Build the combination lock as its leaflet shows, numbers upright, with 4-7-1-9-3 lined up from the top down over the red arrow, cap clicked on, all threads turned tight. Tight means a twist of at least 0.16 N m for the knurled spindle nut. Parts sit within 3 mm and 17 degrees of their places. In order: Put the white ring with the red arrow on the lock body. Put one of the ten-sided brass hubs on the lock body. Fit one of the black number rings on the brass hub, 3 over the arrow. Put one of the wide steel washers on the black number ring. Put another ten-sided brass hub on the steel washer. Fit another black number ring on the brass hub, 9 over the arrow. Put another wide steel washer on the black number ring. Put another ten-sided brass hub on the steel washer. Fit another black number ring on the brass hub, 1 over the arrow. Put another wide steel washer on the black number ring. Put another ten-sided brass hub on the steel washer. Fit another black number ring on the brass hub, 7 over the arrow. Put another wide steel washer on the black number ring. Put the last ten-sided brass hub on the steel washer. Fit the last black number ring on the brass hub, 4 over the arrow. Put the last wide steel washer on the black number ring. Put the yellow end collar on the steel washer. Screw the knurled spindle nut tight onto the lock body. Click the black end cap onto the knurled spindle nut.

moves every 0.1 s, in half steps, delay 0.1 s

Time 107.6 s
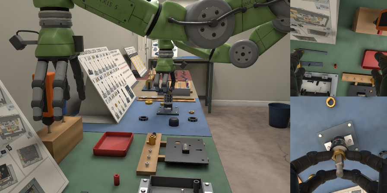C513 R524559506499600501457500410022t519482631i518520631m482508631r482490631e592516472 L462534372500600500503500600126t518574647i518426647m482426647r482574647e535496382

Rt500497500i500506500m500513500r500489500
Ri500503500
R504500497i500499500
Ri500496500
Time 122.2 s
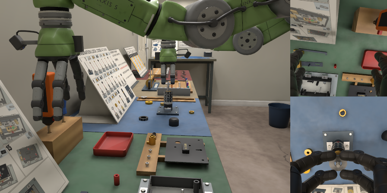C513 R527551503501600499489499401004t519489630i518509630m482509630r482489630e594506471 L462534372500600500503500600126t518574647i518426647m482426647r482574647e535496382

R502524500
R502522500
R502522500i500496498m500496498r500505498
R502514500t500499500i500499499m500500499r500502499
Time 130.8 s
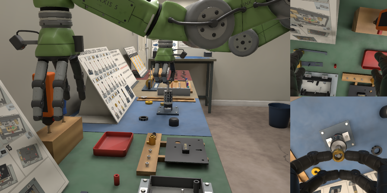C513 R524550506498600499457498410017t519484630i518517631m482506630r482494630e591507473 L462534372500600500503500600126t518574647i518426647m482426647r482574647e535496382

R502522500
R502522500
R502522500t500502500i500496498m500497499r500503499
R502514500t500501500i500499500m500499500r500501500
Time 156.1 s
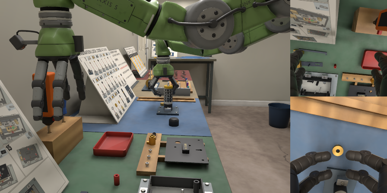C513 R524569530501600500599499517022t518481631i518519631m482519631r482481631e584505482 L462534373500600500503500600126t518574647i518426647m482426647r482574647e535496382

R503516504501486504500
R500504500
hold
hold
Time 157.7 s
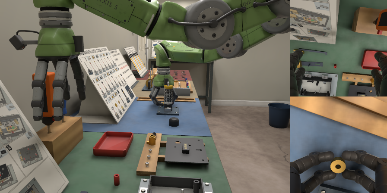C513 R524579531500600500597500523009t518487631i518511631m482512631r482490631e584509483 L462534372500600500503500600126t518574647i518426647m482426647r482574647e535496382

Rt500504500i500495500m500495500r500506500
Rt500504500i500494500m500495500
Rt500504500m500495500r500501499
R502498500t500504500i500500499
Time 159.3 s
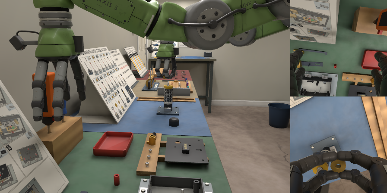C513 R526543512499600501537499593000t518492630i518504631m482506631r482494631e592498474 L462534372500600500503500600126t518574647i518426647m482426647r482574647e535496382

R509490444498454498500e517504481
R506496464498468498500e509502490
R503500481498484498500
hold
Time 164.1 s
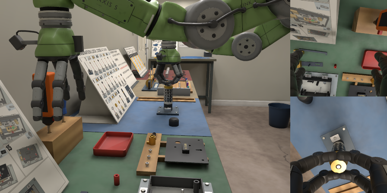C513 R527550504500600500425500566000t518491630i518503630m482505631r482496631e594510471 L462534372500600500503500600126t518574647i518426647m482426647r482574647e535496382

R502498502500606500500
R502498500500590500500
R502500500500568500500
R502500500500538500500
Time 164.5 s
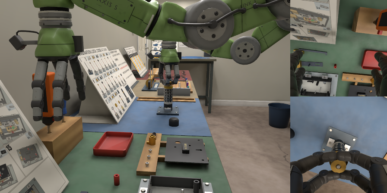C513 R528550504500600500482500598000t518491631i518503630m482505631r482496631e593514472 L462534372500600500503500600126t518574647i518426647m482426647r482574647e535496382

hold
R502498500500502500500i500497498r500503498
Rm500496498
Ri500498498
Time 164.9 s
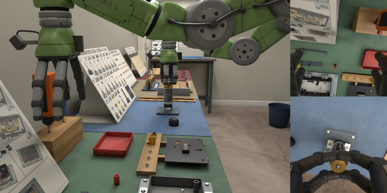C513 R528550504500600500488500599000t518491631i518503630m482505631r482496631e593514472 L462534372500600500503500600126t518574647i518426647m482426647r482574647e535496382

Rt500500499i500501499m500499498r500500498
Rt500497500i500506500m500505499r500494499
Rt500495500i500510500m500509500r500490500
Rt500495501i500510501r500490501
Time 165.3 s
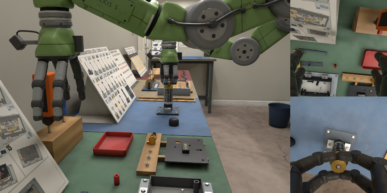C513 R528550504500600500488500599003t518489630i518508630m482509630r482492630e593514472 L462534372500600500503500600126t518574647i518426647m482426647r482574647e535496382

Rt500497500i500509500m500507500r500491501
Ri500504500m500503500r500496500
Ri500501500m500501500r500499500
R502498500500496500500
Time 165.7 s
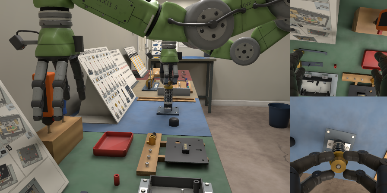C513 R528550504500600500488500599013t518486630i518515630m482515630r482485631e593514472 L462534372500600500503500600126t518574647i518426647m482426647r482574647e535496382

R502498502500474500500
R502500500500446500500
R504500499500420500500
R504500499500404500500
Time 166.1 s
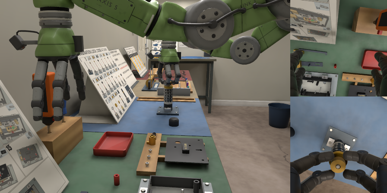C513 R528550504500600500453500588013t518486630i518515631m482515631r482485631e593512472 L462534372500600500503500600126t518574647i518426647m482426647r482574647e535496382

R502498500500396500500
R502500500500394500500
R502500500500394500500
R502498500500394500500
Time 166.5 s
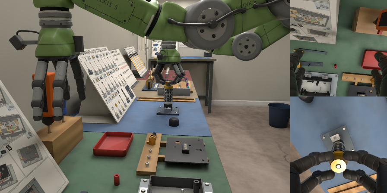C513 R528550504500600500404500529013t518486630i518515631m482515631r482485631e594509471 L462534372500600500503500600126t518574647i518426647m482426647r482574647e535496382

R502498500500394500500
R502500500500394500500
R502500500500392500500
R502498500500394500500
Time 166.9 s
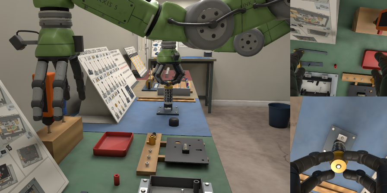C513 R527550504500600500413500451013t518486630i518515631m482515631r482485631e595505471 L462534372500600500503500600126t518574647i518426647m482426647r482574647e535496382

R504498499500394500500
R502498500498394500500
R502500500500394500500
R502500500500394500500
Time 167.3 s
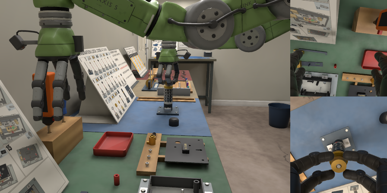C513 R527549504500600500474500403013t518486630i518515631m482515631r482485631e596502470 L462534372500600500503500600126t518574647i518426647m482426647r482574647e535496382

R504500499500394500500e500496500
R502498500500394500500e498506500
R502498500500394500500
R502498500500394500500
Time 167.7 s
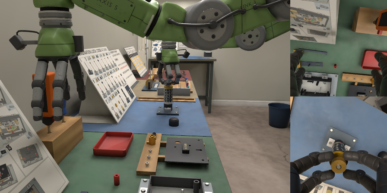C513 R528550504500600500551500414013t518486630i518515631m482515631r482485631e596501470 L462534372500600500503500600126t518574647i518426647m482426647r482574647e535496382

R502500500500394500500
R502500500500394500500
R502498500500394500500
R504498499500394500500
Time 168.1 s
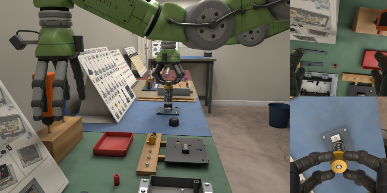C513 R528550504501600500597499477013t518486630i518515631m482515631r482485631e596497470 L462534372500600500503500600126t518574647i518426647m482426647r482574647e535496382

R502498500498394502500
R502500500498394500500
R502500502500394500500
R502500500500394500500t500503500i500497500m500497500r500503500
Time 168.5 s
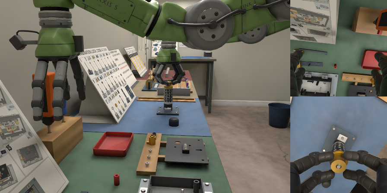C513 R528550504500600500585500553013t518486630i518515631m482515631r482485631e596496470 L462534372500600500503500600126t518574647i518426647m482426647r482574647e535496382

R502498500500392502500t500505500i500495500m500495500r500505500
R504498499500396502500m500495500r500505500
R504498499500412500500t500504500i500495500m500495500r500505500
R502500500500436500500t500503500i500495500m500495500r500505500
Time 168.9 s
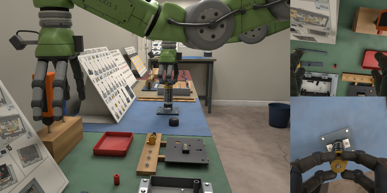C513 R528549504500600500526500597003t518491630i518510631m482510631r482490631e597496470 L462534372500600500503500600126t518574647i518426647m482426647r482574647e535496382

R502500500500480500500t500503500i500495500m500495500r500505500
R502500500500524500500t500499500i500499500m500499500r500501500
R502498500500558500500t500501498i500496497m500496497r500504497
R502498500500582500500t500506496i500490494m500489493r500510493
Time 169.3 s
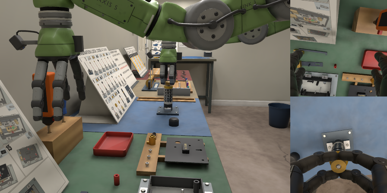C513 R528550504500600500535500594000t518491630i518507630m482508631r482493631e596497470 L462534372500600500503500600126t518574647i518426647m482426647r482574647e535496382

R502500500500600500500t500508495i500489493m500488492r500512493
R502498500500608500500t500508496i500489493m500488493r500512493
R502498500500608500500i500490494
R502498500500610500500
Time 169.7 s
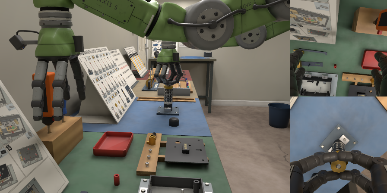C513 R528550504500600500590500543000t518494629i518505629m482506630r482495629e596501470 L462534372500600500503500600126t518574647i518426647m482426647r482574647e535496382

R502498502500610500500m500488493
R502498502502610500500
R502498500502610500500
R502498500500610500500
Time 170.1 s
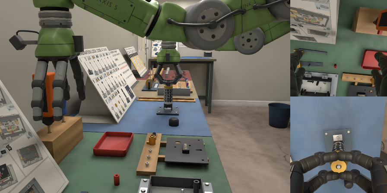C513 R528550504500600500593500462000t518494629i518505629m482506630r482495629e595506471 L462534372500600500503500600126t518574647i518426647m482426647r482574647e535496382

R502498502500610500500
R502498502500610500500
R502498500500610500500i500489494e498506502
R502498500500610500500
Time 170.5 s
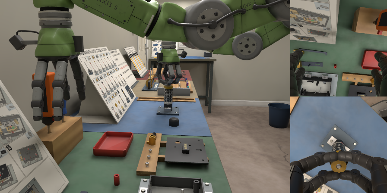C513 R528550504500600500535500406000t518494630i518505629m482506630r482495629e594509471 L462534372500600500503500600126t518574647i518426647m482426647r482574647e535496382

R502498500500610500500e496502501
R502498500500610500500e500498500
R502498500500608500500e500496500
R502498500500610500500e498500500
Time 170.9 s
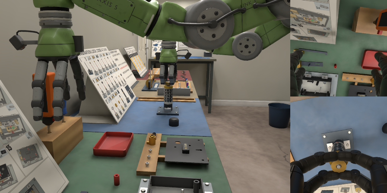C513 R528550504500600500455500410000t518494630i518504630m482506630r482495630e594509471 L462534372500600500503500600126t518574647i518426647m482426647r482574647e535496382

R502498502500610500500e500500500
R502498502500610500500e500500500
R502498500500610500500e500498500
R502498500500610500500e500498500
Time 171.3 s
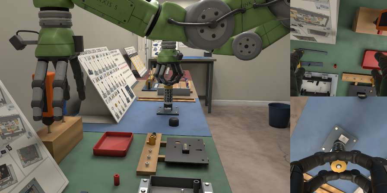C513 R528550504500600500404500472000t518494630i518504630m482506630r482495630e594509471 L462534372500600500503500600126t518574647i518426647m482426647r482574647e535496382

R502498502500610500500e500500500
R502498502500610500500e500500500
R502498500502610500500e500500500
R502498500502612500500
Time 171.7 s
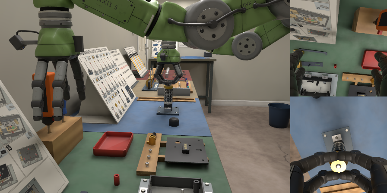C513 R528550504501600500414500552000t518494630i518504630m482506630r482495630e594509471 L462534372500600500503500600126t518574647i518426647m482426647r482574647e535496382

R502498502500610502500
R502498502500606502500
R502498500500590500500
R502498500500570500500
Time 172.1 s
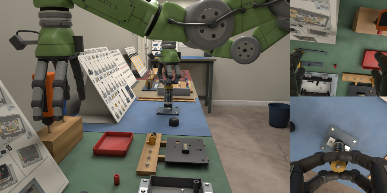C513 R528550504500600500474500597000t518494630i518504630m482506630r482495630e593513472 L462534372500600500503500600126t518574647i518426647m482426647r482574647e535496382

R502498500500540500500
Rt500506496i500491494m500489494r500510494
hold
Rt500505497i500493496m500491495r500508496
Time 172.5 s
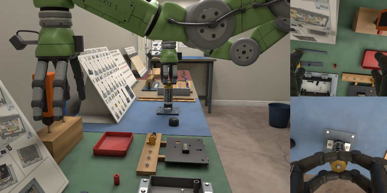C513 R528550504500600500491500600000t518493630i518504630m482506630r482495630e592514472 L462534372500600500503500600126t518574647i518426647m482426647r482574647e535496382

R502498500500500500500
Rt500502498i500497497m500495496r500504497
R502500502500496500500t500496500i500504500m500503499r500497500
R502500502500474500500t500493500i500509500m500508500r500491500
R502500500500446500500t500493501i500509501m500508501
R504500497500420500500t500495501i500508501m500506501r500492501
